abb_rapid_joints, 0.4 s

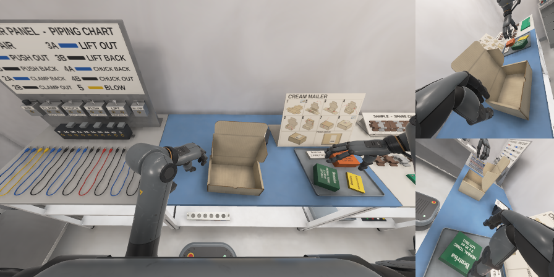R joints 7 58 22 73 88 -102 -81, 437 -579 1008, 0 0 -100, 41 91 0, 96, tips 17 -13 122, 29 102 125, 6 107 124, -18 107 121. L joints -11 -2 -29 144 13 -90 -21, 402 39 1053, 14 -16 -98, -64 74 -21, 21, tips 17 -28 124, 25 -65 125, 6 -66 125, -14 -66 121. Torso joints 764. Base. Head 0 49. Camera 128 0 1516, 66 0 -75, 0 -100 0
T_ROB_R: MoveAbsJ [6.9,58.4,21.9,73.3,88.3,-101.8,-80.9], vmax, fine, tool0;
T_ROB_R: g_MoveTo 96.0;
T_ROB_R: Set_thumb [16.7,-12.8,121.8];
T_ROB_R: Set_index [28.7,102.1,124.8];
T_ROB_R: Set_middle [5.6,106.9,124.4];
T_ROB_R: Set_ring [-18.0,107.3,120.8];
T_ROB_L: MoveAbsJ [-11.3,-2.3,-29.4,143.6,12.7,-89.9,-21.3], vmax, fine, tool0;
T_ROB_L: g_MoveTo 21.1;
T_ROB_L: Set_thumb [16.9,-27.9,124.0];
T_ROB_L: Set_index [25.2,-65.5,124.5];
T_ROB_L: Set_middle [5.6,-65.5,124.7];
T_ROB_L: Set_ring [-14.3,-66.0,121.1];
Set_torso [763.6];
Set_base [0.0,0.0,0.0];
Set_head [-0.1,48.6];

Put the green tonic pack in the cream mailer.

T_ROB_R: MoveAbsJ [5.2,53.8,18.8,70.4,84.9,-96.2,-86.7], vmax, fine, tool0;
T_ROB_R: Set_thumb [16.8,-12.8,121.8];
T_ROB_R: Set_index [29.5,105.9,123.3];
T_ROB_R: Set_middle [5.6,107.1,124.4];
T_ROB_R: Set_ring [-17.7,107.3,120.8];
T_ROB_L: MoveAbsJ [-11.4,-2.3,-29.4,143.6,12.8,-89.9,-21.3], vmax, fine, tool0;
T_ROB_L: g_MoveTo 20.8;
T_ROB_L: Set_thumb [16.8,-28.0,124.0];
T_ROB_L: Set_index [25.4,-65.7,124.6];
T_ROB_L: Set_middle [5.6,-65.7,124.8];
T_ROB_L: Set_ring [-14.4,-65.9,121.2];
